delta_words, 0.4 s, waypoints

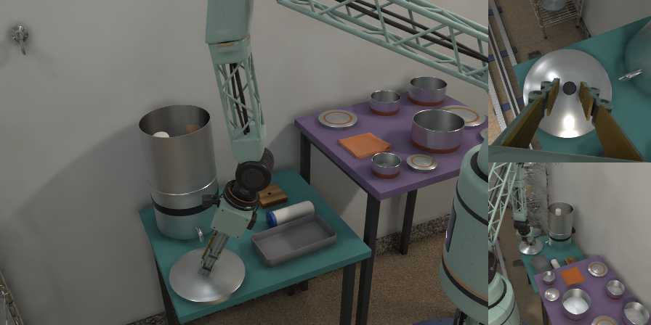R -151 926 992, -42 91 6, 14 0 99, 45. Base. Camera 983, -3 53 85, 100 6 0

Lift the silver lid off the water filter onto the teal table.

R right 5 up 20 away 1 tipnear 1 cw 2 open 13 B500500500
